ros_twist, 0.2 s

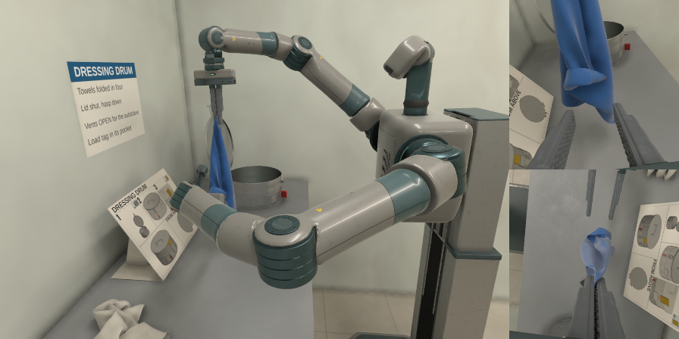R 658 -74 502, 0 3 -100, 100 -1 0, 2. L 659 50 244, -1 -88 -47, -100 1 -1, 52. Base. Camera 389 971 667, 14 -94 -31, -99 -13 -4

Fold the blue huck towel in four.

right_twist: {linear: {x: -0.024, y: 0.014, z: 0.045}, angular: {x: -0.05, y: 0.00, z: 0.00}}
right_gripper: {position: 0.000}
left_twist: {linear: {x: -0.027, y: 0.075, z: 0.035}, angular: {x: -0.55, y: 0.01, z: 0.02}}
left_gripper: {position: 0.087}
cmd_vel: {linear: {x: 0.000, y: 0.000}, angular: {z: 0.00}}
